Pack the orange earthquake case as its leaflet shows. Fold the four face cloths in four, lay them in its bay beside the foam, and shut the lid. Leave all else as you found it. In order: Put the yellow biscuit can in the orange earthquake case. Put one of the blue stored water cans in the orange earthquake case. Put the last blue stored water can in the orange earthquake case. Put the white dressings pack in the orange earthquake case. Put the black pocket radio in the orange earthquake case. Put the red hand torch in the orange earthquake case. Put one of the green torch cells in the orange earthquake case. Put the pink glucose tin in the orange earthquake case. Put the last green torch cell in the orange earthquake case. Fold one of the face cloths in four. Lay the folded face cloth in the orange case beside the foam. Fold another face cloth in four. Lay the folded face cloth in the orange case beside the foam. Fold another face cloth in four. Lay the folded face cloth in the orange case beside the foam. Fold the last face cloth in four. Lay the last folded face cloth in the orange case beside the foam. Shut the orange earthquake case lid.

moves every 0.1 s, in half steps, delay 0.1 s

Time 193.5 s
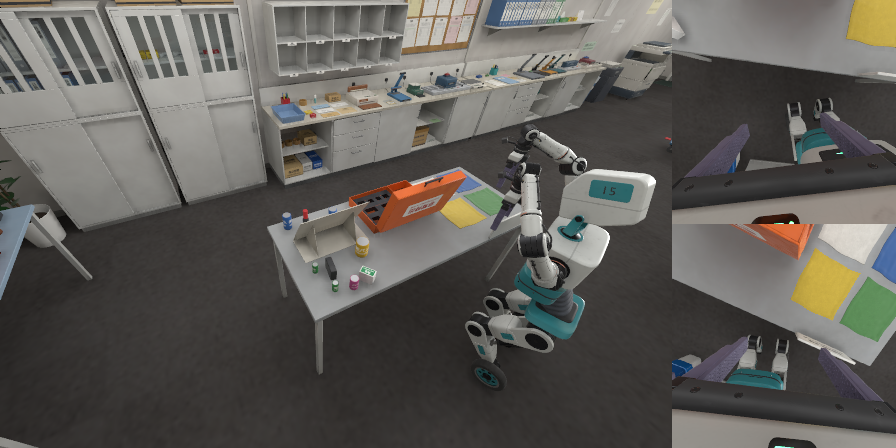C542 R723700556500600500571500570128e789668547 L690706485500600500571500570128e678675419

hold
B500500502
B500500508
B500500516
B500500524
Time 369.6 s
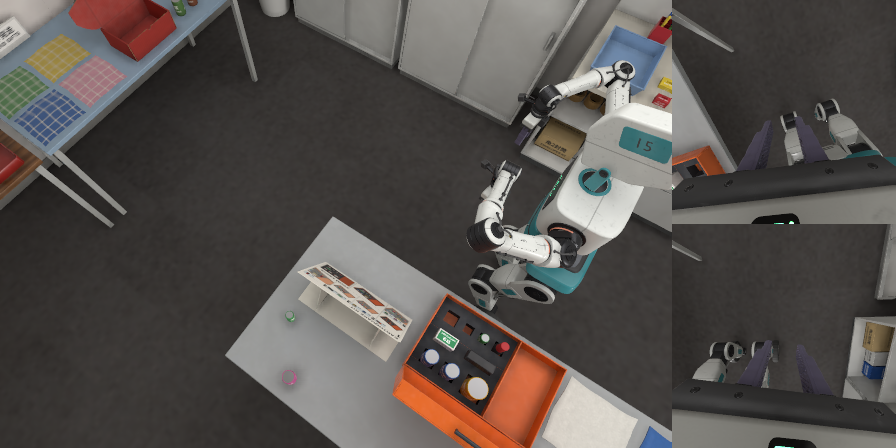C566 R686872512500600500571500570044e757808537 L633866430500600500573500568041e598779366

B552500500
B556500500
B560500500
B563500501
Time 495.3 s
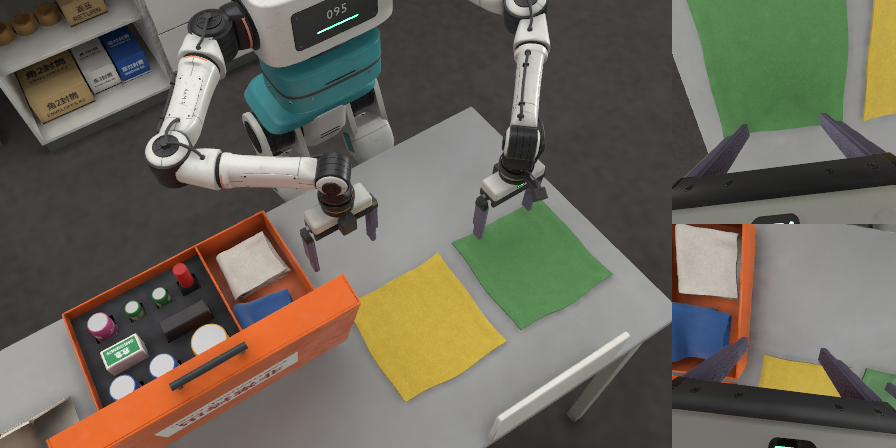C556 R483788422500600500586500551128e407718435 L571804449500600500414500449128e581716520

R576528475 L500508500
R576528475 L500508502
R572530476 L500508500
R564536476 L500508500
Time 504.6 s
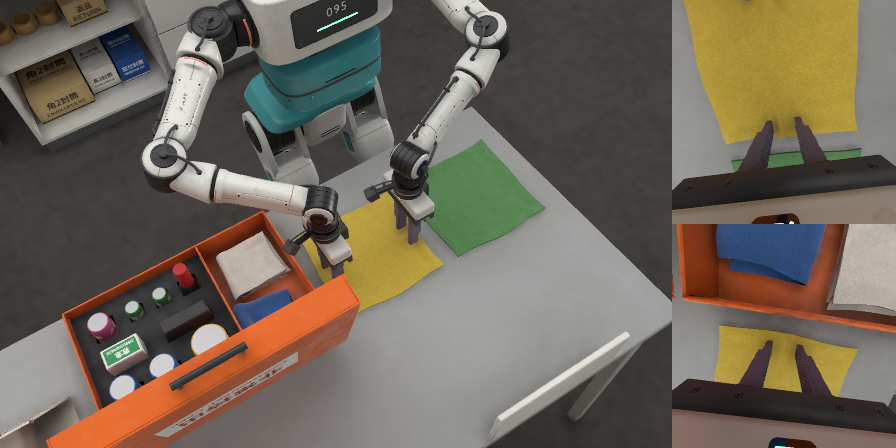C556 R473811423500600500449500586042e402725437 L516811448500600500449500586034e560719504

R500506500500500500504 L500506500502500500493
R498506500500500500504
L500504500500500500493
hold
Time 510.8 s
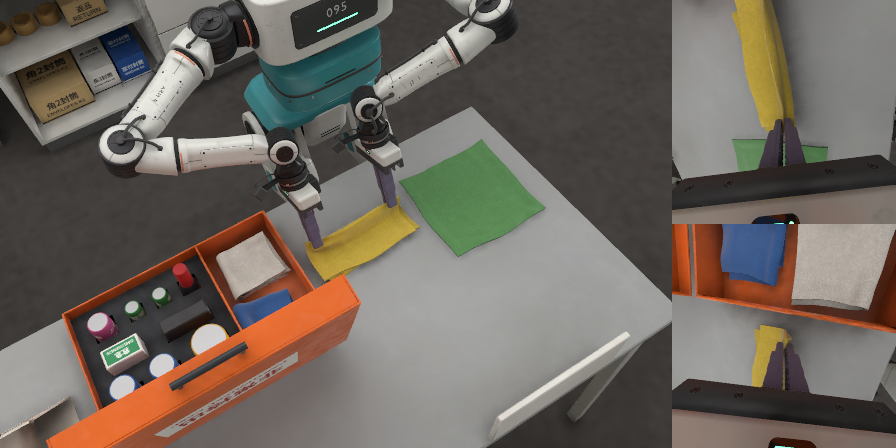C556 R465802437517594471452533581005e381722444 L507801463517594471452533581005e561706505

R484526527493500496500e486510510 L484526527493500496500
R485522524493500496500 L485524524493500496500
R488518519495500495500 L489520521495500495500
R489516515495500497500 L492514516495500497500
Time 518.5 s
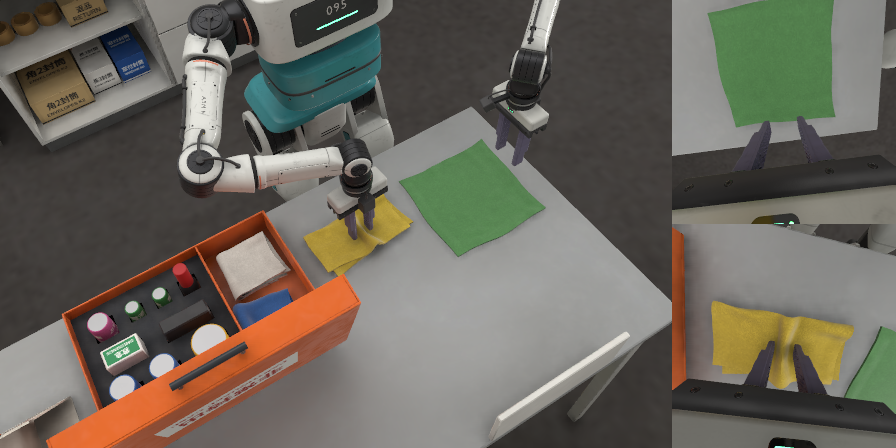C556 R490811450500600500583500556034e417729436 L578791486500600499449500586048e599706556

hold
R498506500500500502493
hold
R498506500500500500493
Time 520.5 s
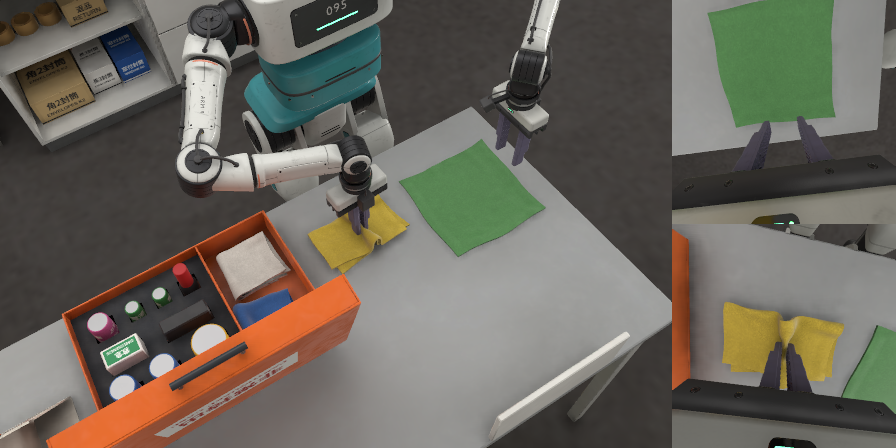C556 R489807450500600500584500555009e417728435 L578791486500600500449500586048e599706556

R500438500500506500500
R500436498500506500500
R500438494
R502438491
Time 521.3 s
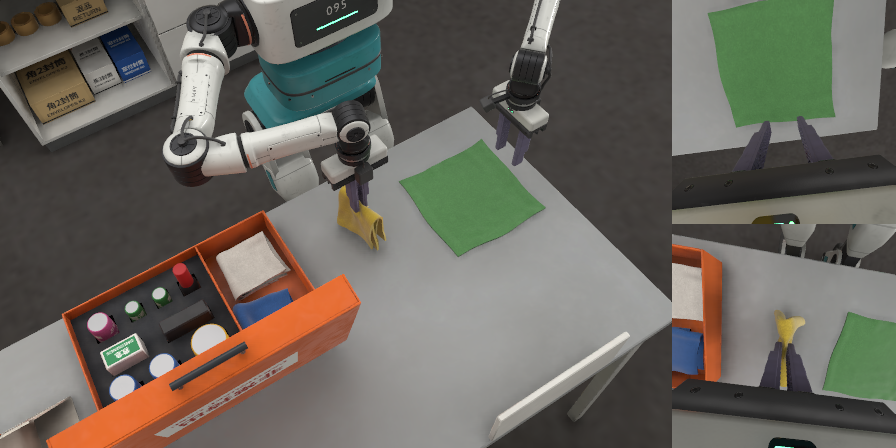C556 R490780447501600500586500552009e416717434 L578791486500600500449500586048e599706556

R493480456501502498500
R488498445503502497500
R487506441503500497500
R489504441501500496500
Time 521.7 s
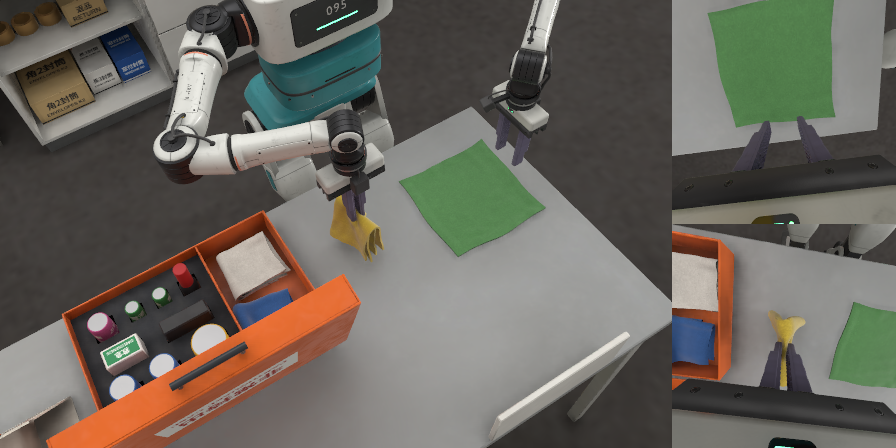C556 R488777437502600502586497551009e412714434 L578791486500600499449500586048e599706556

R489504441501500496500
R487504439501500496500
R482506443501502496500
R475506449501502496500
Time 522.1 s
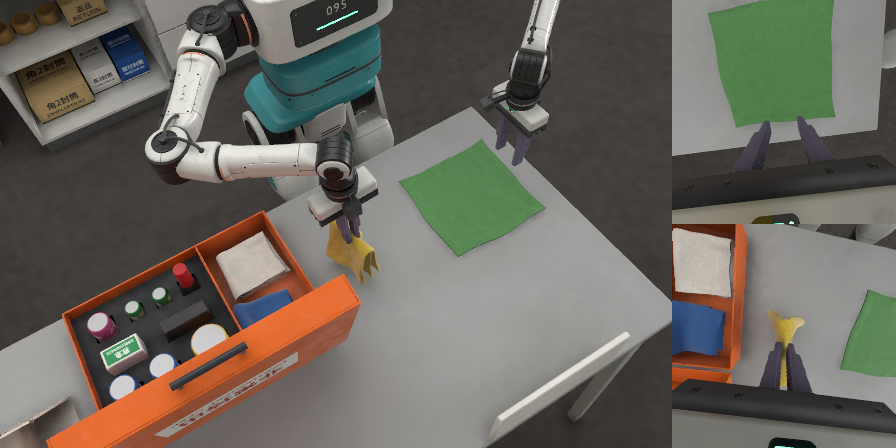C556 R485778424505600503586494551009e408715434 L578791486500600499449500586048e599706556

R465504457503500495500
R456504464503500495500e453498510
R451504467502500493500e450498513
R449504469504500493500e453498512
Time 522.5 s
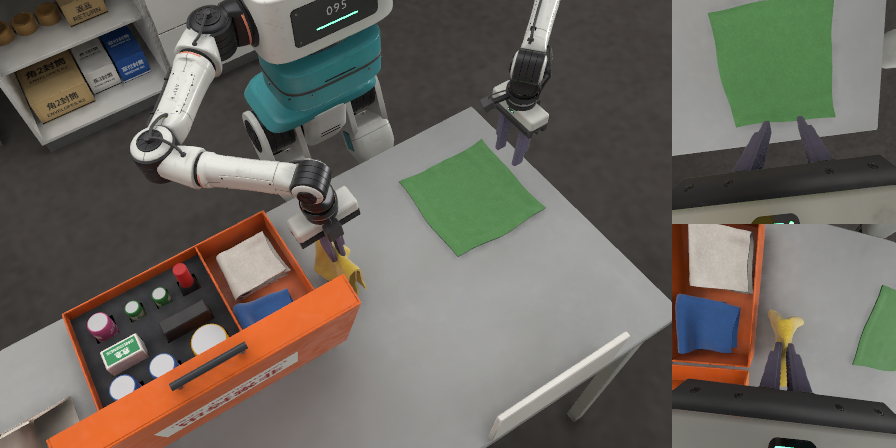C556 R477779415509599505585490551009e401716436 L578791486500600499449500586048e599706556

R449506469504502493500
R449506468505502495500
R449506469504500493500
R450514471 L500502500502500500500
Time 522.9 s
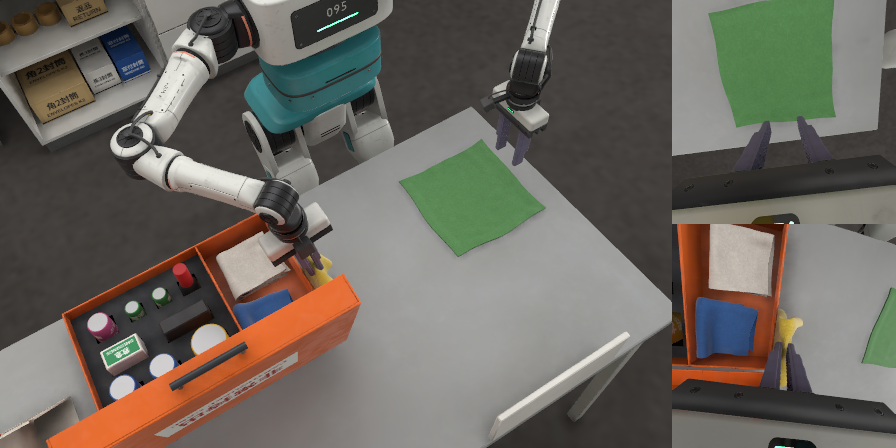C556 R465780408514599508585484550009e391716439 L578791486500600499449501586048e599706556

R451518469503500495500 L500502500
R451520469503500495500
R451522471503500495500
R451524471
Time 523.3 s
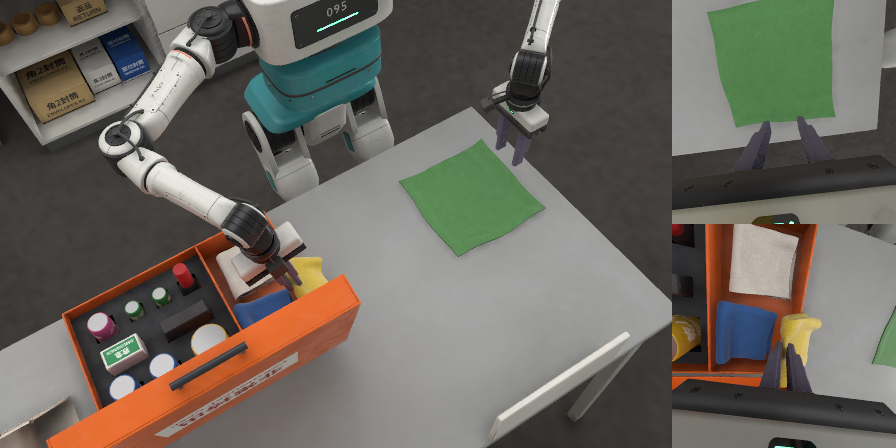C556 R454784402518598510584480550009e385717442 L578791486500600500449500586048e599706556

R453526470501500498500
R454530472
R456534474
R459536475
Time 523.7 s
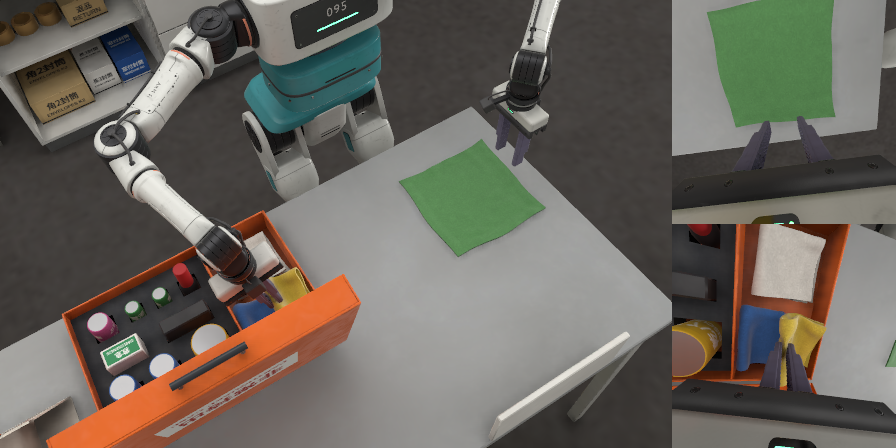C556 R444790396519597511584478550009e381719444 L578791486500600500449500586048e599706556

R464538478
R471538483497500503500
R481534488497500505500
R488526493497500505500
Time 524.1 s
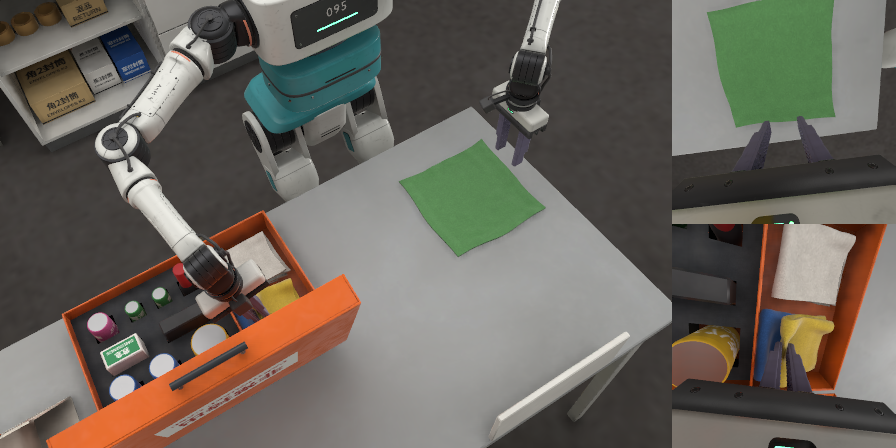C556 R436798391518598510584479550009e381721444 L578791486500600500449500586048e599706556

R495514495
hold
hold
R500504500499500502500
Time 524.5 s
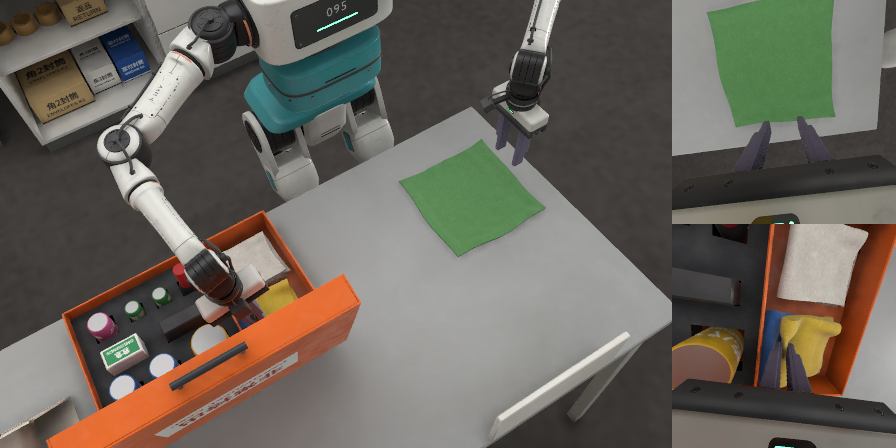C556 R435801391516598510584481550009e381722444 L578791486500600500449500586048e599706556

R500510500496500507500
R502516501494500510500
R502518501493500512497
R502518501492500510500
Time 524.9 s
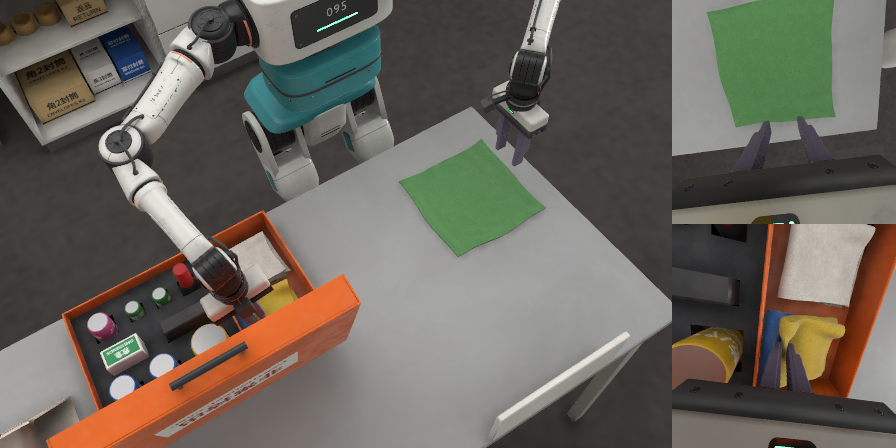C556 R436803391511599506585487551009e382722444 L578791486500600500449500586048e599706556

R502512500496500507500
R500510500
R500508500499500502500
hold
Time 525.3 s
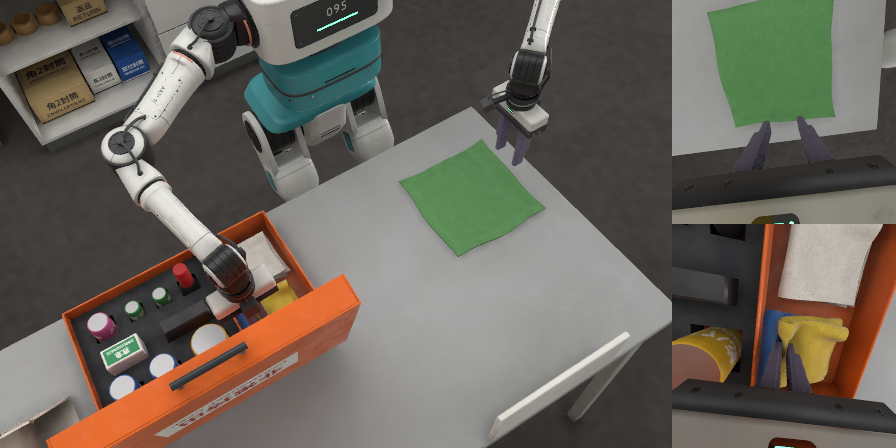C556 R436805391506600504586493551009e383723443 L578791486500600500449500586048e599706556

hold
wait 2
R503506503
R505506505
R510506508
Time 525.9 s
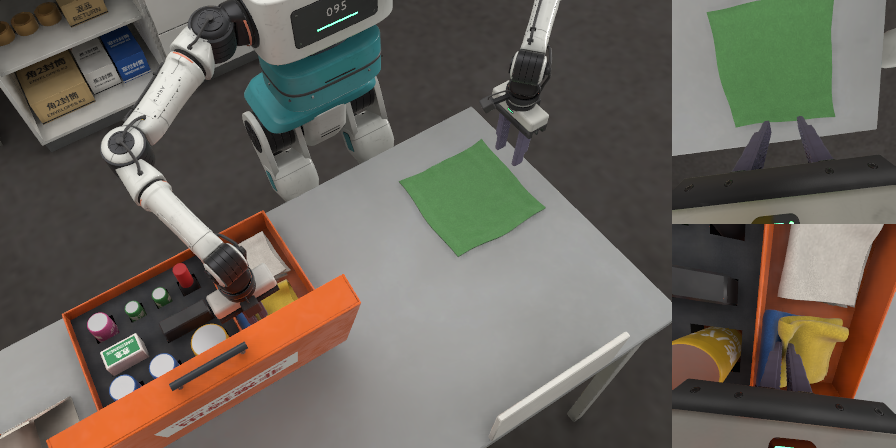C556 R436805391506600503586493551009e383723443 L578791486500600500449500586048e599706556

R515506509
R515508511
R515508511
R511506510
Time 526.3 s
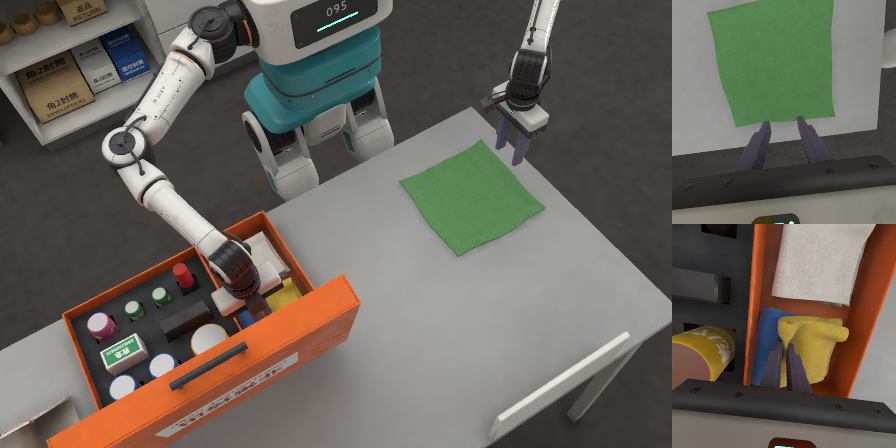C556 R438805392506600503586493551009e383723443 L578791486500600500449500586048e599706556

R508506506
hold
hold
hold
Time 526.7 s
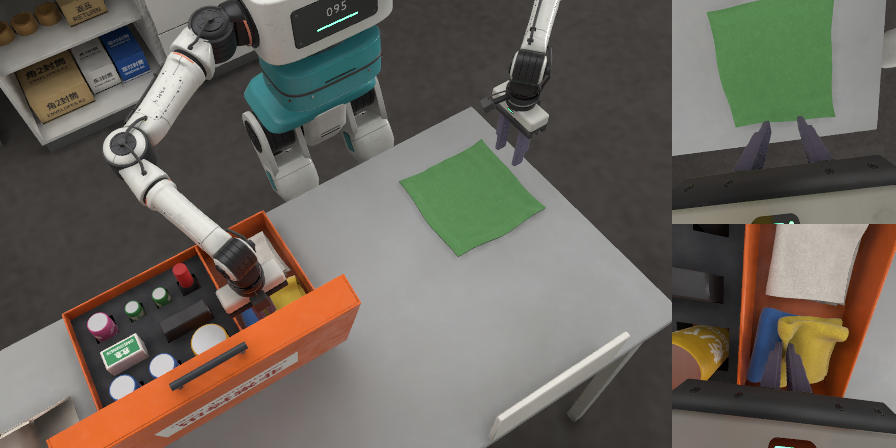C556 R440805393506600503586493551009e384723443 L578791486500600500449500586048e599706556

R498500500503500497500
R496492499504500493500
R490488494506500490500
R484486492508500490500
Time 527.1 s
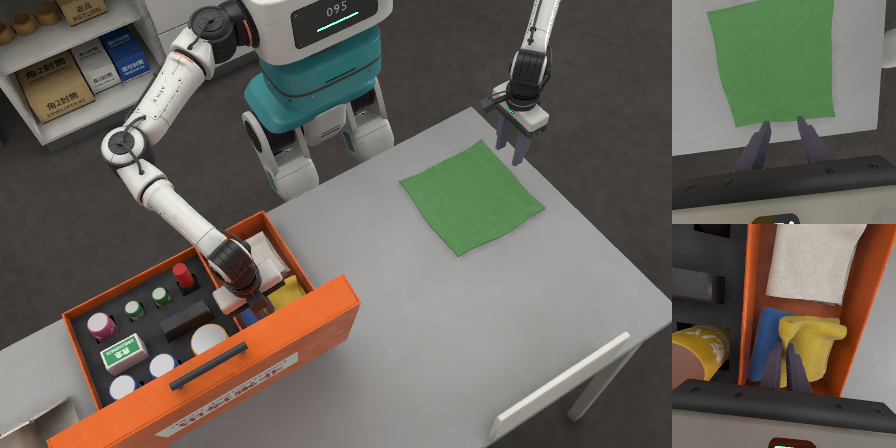C556 R440803393510599505585489551009e383723443 L578791486500600500449500586048e599706556

R485488491506500490500
R490492492504502493500e495490503
R495496497
R498498499501500498500
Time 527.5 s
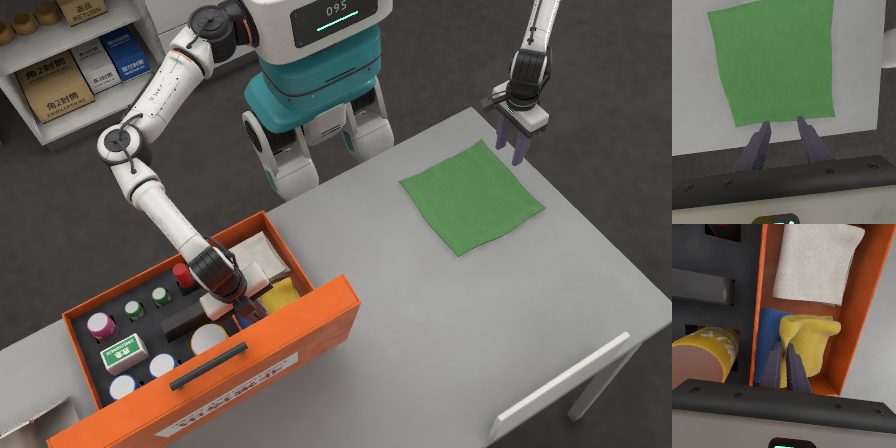C556 R437801391516598509585482550009e381722444 L578791486500600500449500586048e599706556

R500502500
hold
hold
hold
R500500500500500500523
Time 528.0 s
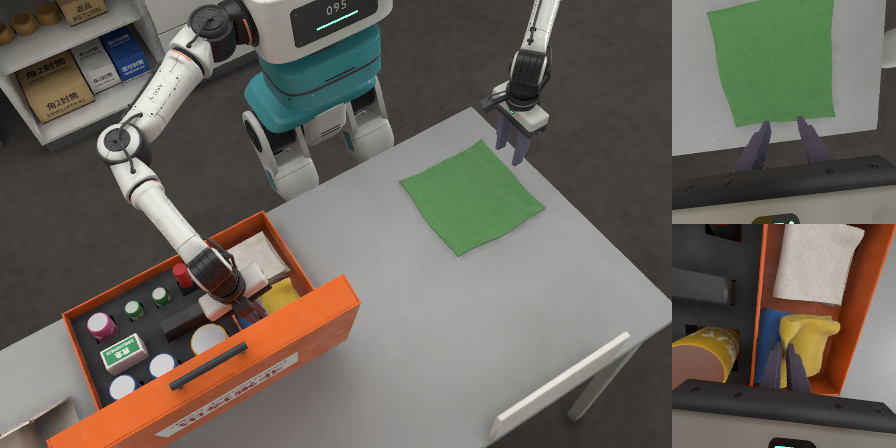C556 R437801391516598510585481550009e381721444 L578791486500600500449500586048e599705556

hold
hold
hold
hold
hold
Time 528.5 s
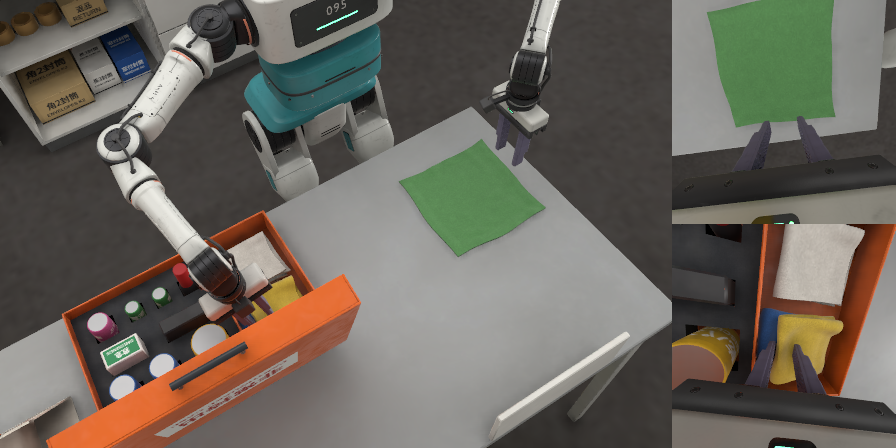C556 R437801391516598509585481550032e381721444 L578791486500600500449500586048e599705556

hold
R498498499499500502500
R493496496497500505500
R490492494496500507500
R488486495496500507500
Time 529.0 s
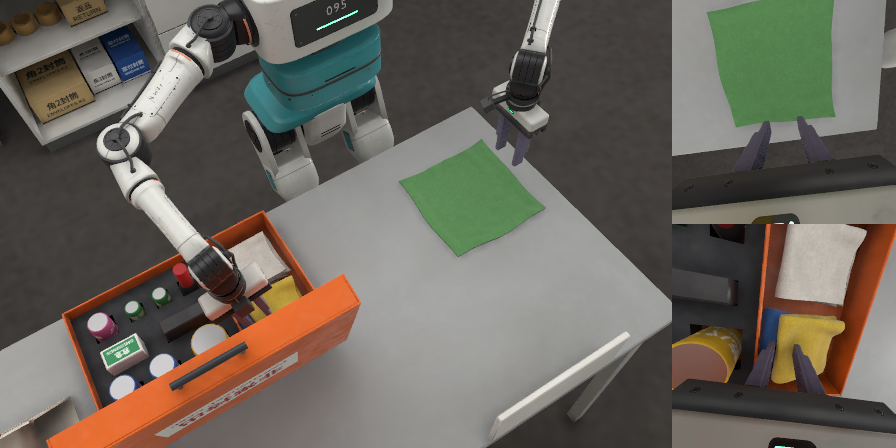C556 R436800391514599508585484550032e381721444 L578791486500600500449500586048e599705556

R488480493496500507500
R490472492494500510500
R490462494495500512500
R500452500495500512500
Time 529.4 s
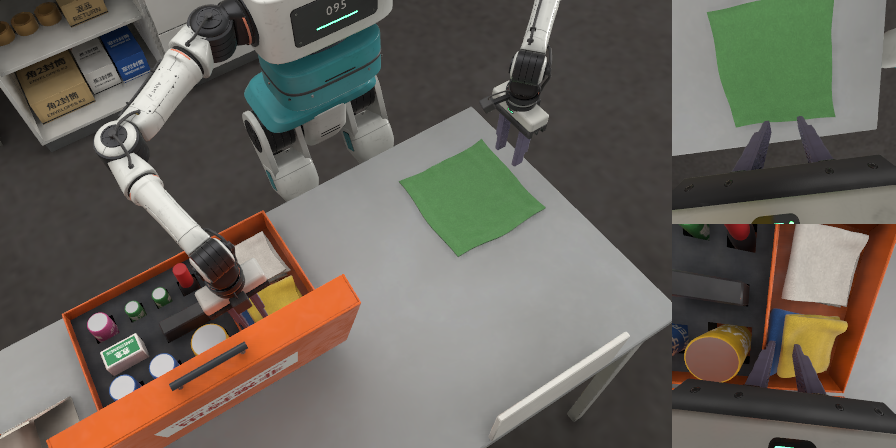C556 R433795389507600504586492551032e381719444 L578791486500600500449500586048e599705556

R515444509493500512500
R529440517494500510500
R541438525
R536452522
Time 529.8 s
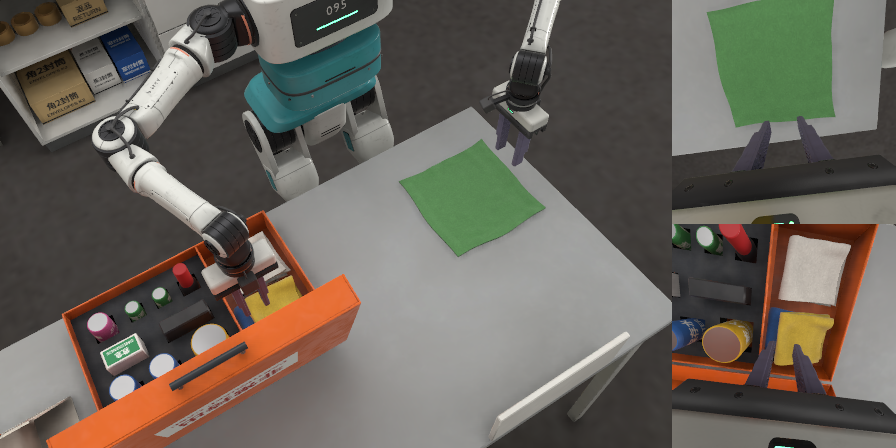C556 R437783392500600500586500551032e382715443 L578791486500600500449500586048e599705556

R517478512
hold
hold
R500500500
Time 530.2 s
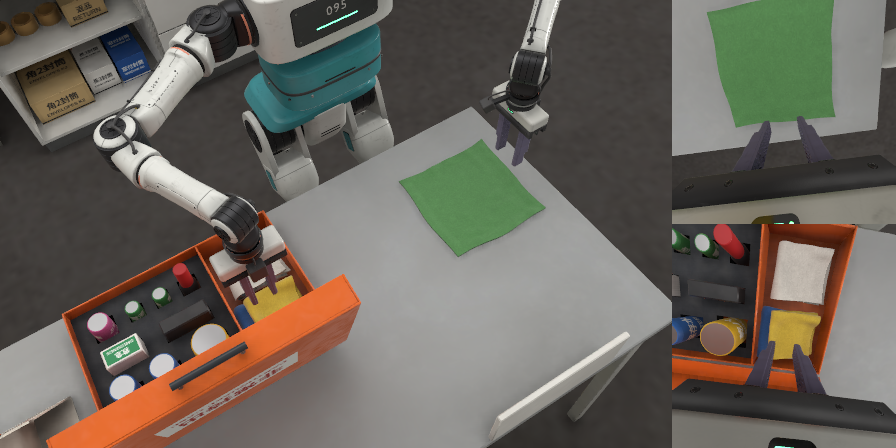C556 R441778394500600500586500551032e384714442 L578791486500600500449500586048e599705556

R506500507500494500516
R519500520500486500500 L500504500
R533502535500478500500 L502508500
R547502546500470500500 L501510498
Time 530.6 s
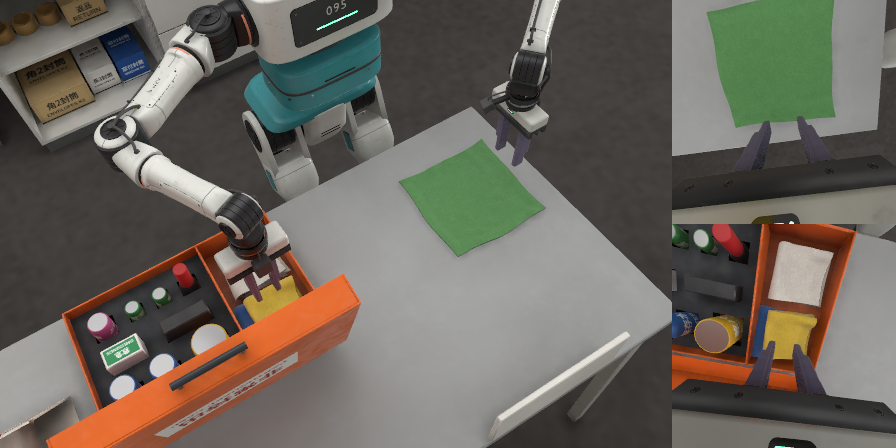C556 R444778397500600500582500557035e384714442 L578791486500600500449500586048e599706556

R552502553500466500500 L501510498
R553502557500464500500 L501512498
R553500557500464500500 L502512500
R555500556502462500500 L500512500
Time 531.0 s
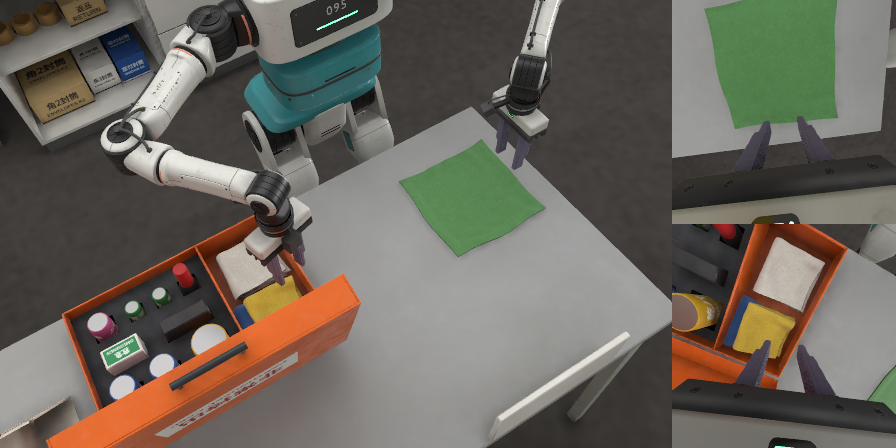C556 R456779409500600499565501576048e387715441 L578794485500600500449500586048e599707555

R557502554502464500500e530498488 L500512500
R557504554502464500500e536496487 L500512498
R560506551500464500500 L501510498
R566510548500464500500 L501512498
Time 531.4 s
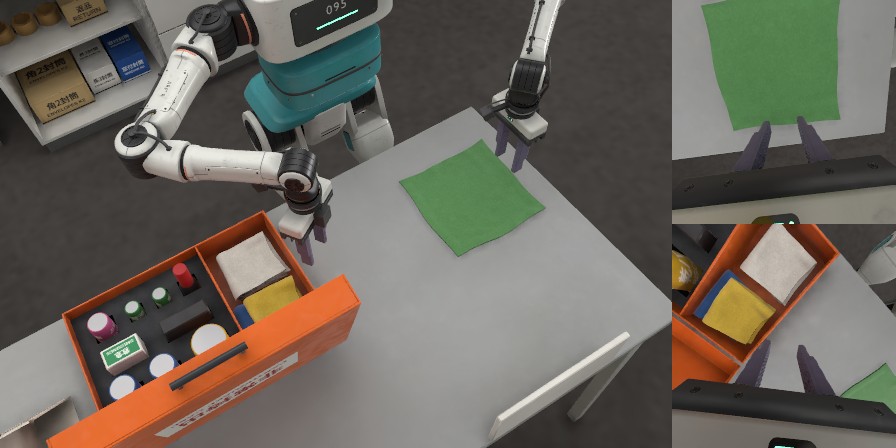C556 R468779420500600500541500591048e394714438 L578796485500600500449500586048e599708554

R569512547502464500500 L501510498
R571516544502464500500 L500512500
R571514544500464498500 L500512500
R571514544500464498500 L502512500
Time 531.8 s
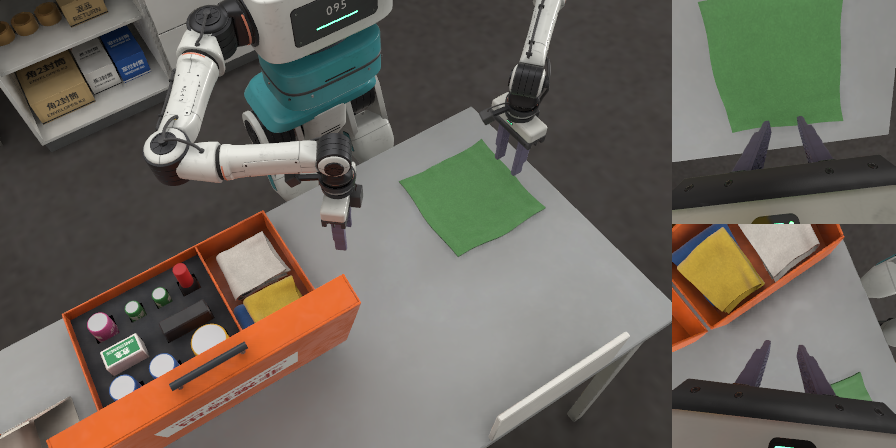C556 R484782430499600500514500599048e407716435 L578799485500600500449500586048e598709554

R571514544500464500500 L502510500
R570514542500464500500 L500512498
R570512542502464500500 L500512498
R571514544501464498500 L500512500
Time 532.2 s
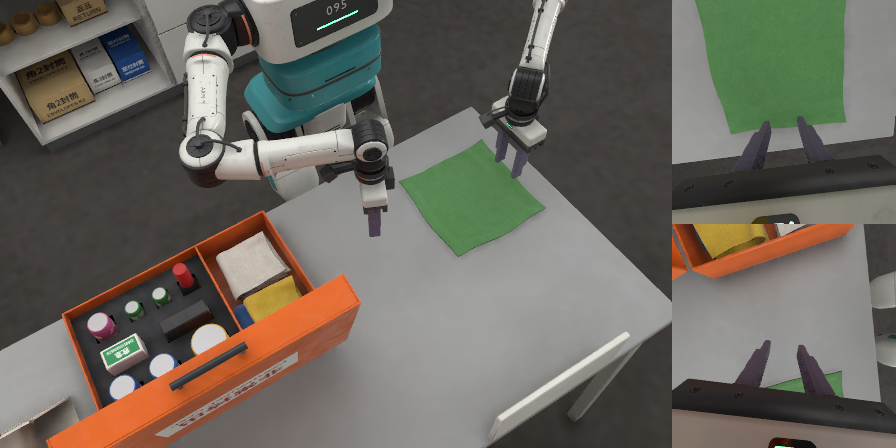C556 R499785439499600500487500599048e423718434 L578801484500600500449500586048e598710553

R571514544500464498500 L500512500
R571516544500464498500 L500512500
R570522542500470500500 L500510500
R570532540500480500500 L500510500
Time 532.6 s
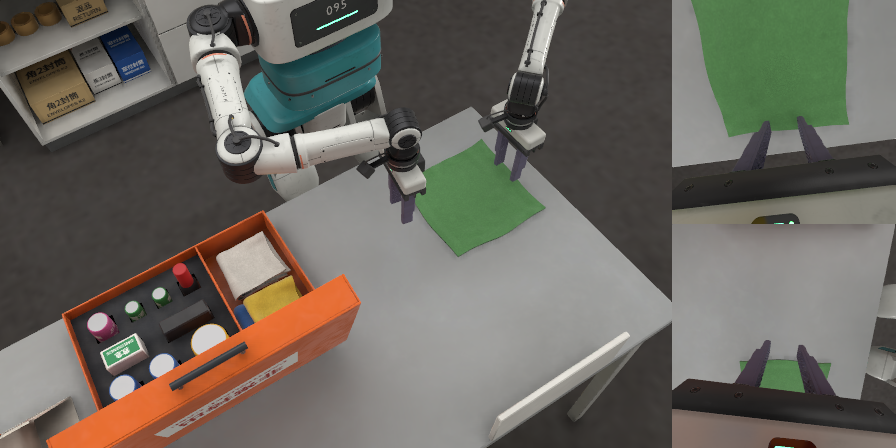C556 R515788449500600500460500592048e439720436 L578804484500600500449500586048e598711552

R569538538500486498500 L502512500
R567544539500490498500 L500512500
R560548534500492498500 L500510500
R543550524500494498500 L500510500
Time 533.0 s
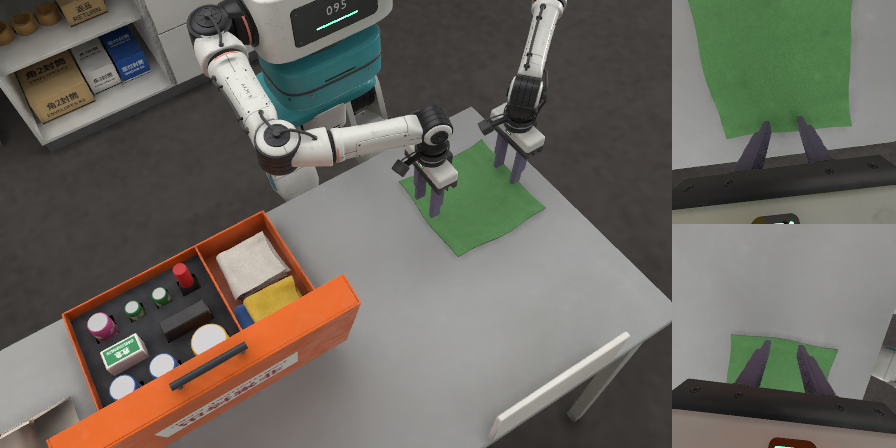C556 R530797457499600500451499587048e455724443 L578806484500600500449500586048e598712552

R526548512500496498500 L500508500
R512544505 L498506500
R502538501 L500510500
R500528500 L500516500
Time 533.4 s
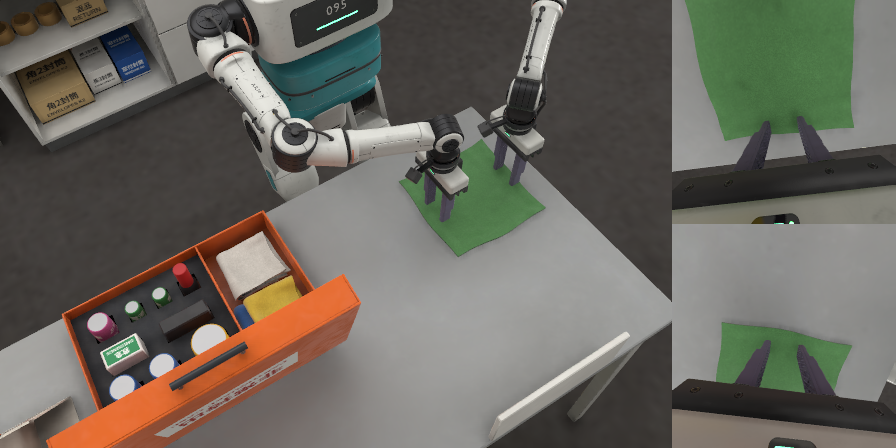C556 R535808460499600500449499586048e462729449 L578808484500600500449500586048e598713552

R500520500 L500518500
R500514500 L500516500
R500508500 L500510500
R500506500
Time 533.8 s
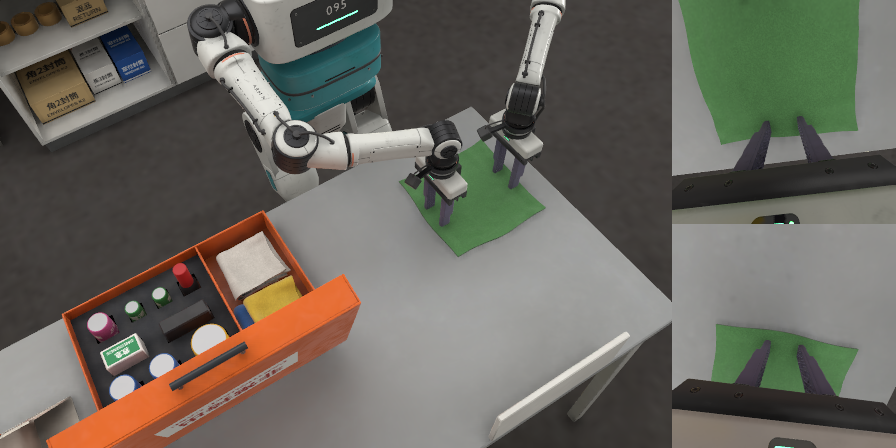C556 R535811460500600500449500586048e462731449 L578811485500600500449500586048e598715551

hold
hold
R500504500500500500493 L500506500500500500493
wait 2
R500504500500500500504 L500504500500500500504
R500506498500500500493
